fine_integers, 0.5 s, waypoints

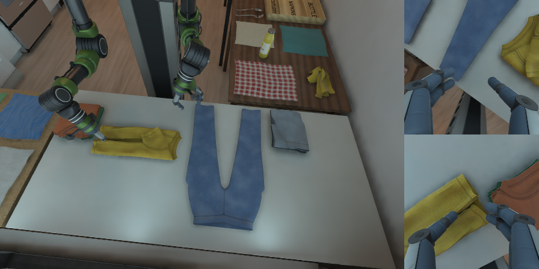R 459 -151 62, -10 -10 -99, -42 -90 13, 51, tips 0 -35 146, 12 34 147, -12 34 147. L 294 241 144, -1 16 -99, 52 -84 -14, 60, tips 0 39 146, 12 -38 147, -12 -38 147. Base. Camera 826 329 838, -48 -2 -88, -11 99 3
45897,-15066,6211,29474,-6634,-1122,5135,0,-3464,14597,1152,3407,14690,-1151,3355,14702,29425,24081,14447,-28728,-8039,-432,5969,0,3873,14553,1151,-3781,14651,-1152,-3833,14683,0,0,0

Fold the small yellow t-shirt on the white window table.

45698,-15087,6011,29736,-5859,-1025,3942,0,-2726,14441,1152,2839,14583,-1152,2677,14563,29780,24521,14447,-28641,-8330,-545,5971,0,3887,14550,1151,-3814,14652,-1151,-3795,14679,-42,0,0
